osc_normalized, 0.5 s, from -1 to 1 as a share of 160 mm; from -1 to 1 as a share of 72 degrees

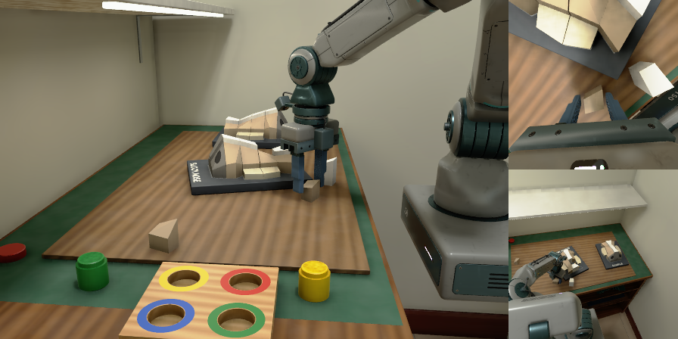R 391 63 39, 0 0 -100, -71 -71 0, 46. Base. Camera 409 924 334, 10 -95 -30, -99 -10 0

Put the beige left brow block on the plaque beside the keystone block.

[0.000, 0.003, 0.002, 0.000, 0.000, 0.007, 0.89, 0.000, 0.000, 0.000]
